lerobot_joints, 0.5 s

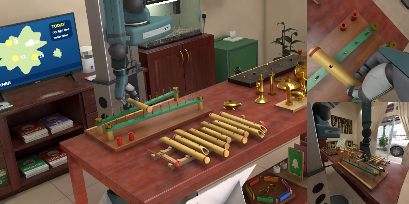R joints 62 46 130 4 43, 240 -264 906, 15 59 -80, -20 -77 -61, 9, tips 15 29 124, 15 62 125, 6 45 63. Torso joints 801. Base. Camera 1426 -1499 1551, -61 70 -36, 77 63 -10
{"j1.pos": 61.8, "j2.pos": 46.4, "j3.pos": 129.6, "j4.pos": 4.5, "j5.pos": 42.7, "grip.pos": 9, "thumb_x.pos": 15.3, "thumb_y.pos": 29.3, "thumb_z.pos": 124.2, "index_x.pos": 15.3, "index_y.pos": 62.1, "index_z.pos": 125.4, "middle_x.pos": 6.1, "middle_y.pos": 44.7, "middle_z.pos": 62.8, "t1.pos": 800.8, "forward.pos": 0.0, "left.pos": 0.0, "turn_left.pos": 0.0}

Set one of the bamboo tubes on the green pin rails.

{"j1.pos": 61.8, "j2.pos": 49.9, "j3.pos": 128.1, "j4.pos": 2.4, "j5.pos": 42.7, "grip.pos": 0, "thumb_x.pos": 17.0, "thumb_y.pos": 47.4, "thumb_z.pos": 119.2, "index_x.pos": 18.3, "index_y.pos": 44.2, "index_z.pos": 119.2, "middle_x.pos": 6.0, "middle_y.pos": 44.8, "middle_z.pos": 62.8, "t1.pos": 800.8, "forward.pos": 0.0, "left.pos": 0.0, "turn_left.pos": 0.0}
